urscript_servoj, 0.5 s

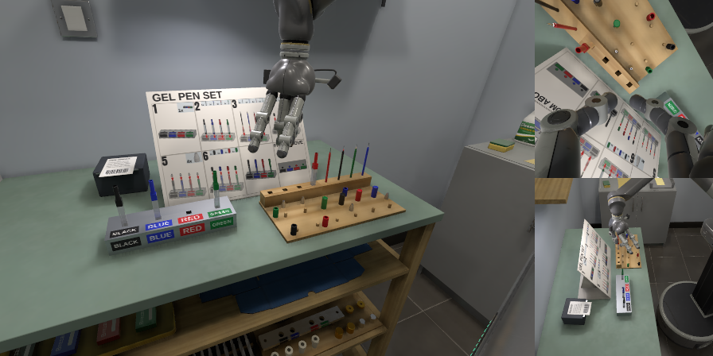R joints 58 58 55 90 -69 73 -131, 615 -219 178, -2 5 -100, -50 87 6, 16, tips 0 -21 176, 30 125 157, 0 18 178, -30 125 157. Torso joints 868. Camera 169 194 389, 69 -56 -46, -62 -79 3
servoj([1.0193, 1.0056, 0.9645, 1.5685, -1.2017, 1.2761, -2.2822])
rq_move(229)
set_thumb([0.000, -0.021, 0.176])
set_index([0.030, 0.125, 0.157])
set_middle([0.000, 0.018, 0.178])
set_ring([-0.030, 0.125, 0.157])
set_torso([0.868])

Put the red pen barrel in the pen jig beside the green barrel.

servoj([1.1064, 1.0415, 0.9261, 1.4915, -1.2062, 1.2937, -2.4466])
rq_move(228)
